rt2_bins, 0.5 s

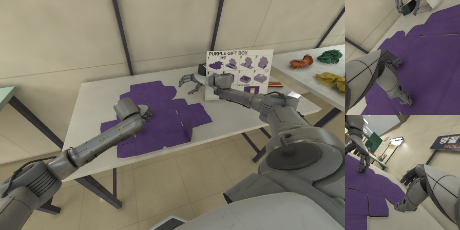R 714 -435 890, 43 52 -74, 47 57 68, 64, tips 12 10 134, 25 91 135, 6 91 135, -11 92 131. L 631 -140 816, 3 -1 -100, -76 65 -4, 104, tips 9 11 132, 25 -112 135, 6 -113 135, -11 -113 131. Base. Head -27 46. Camera 123 -38 1387, 62 -32 -72, -46 -89 0

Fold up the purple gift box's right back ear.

0 130 128 128 128 128 128 96 128 128 128 128 128 128 128 128 128 128 128 128 128 128 128 128 128 128 0 128 128 128 128 128 128 128 128 128 128 128 128 128 128 128 128 128
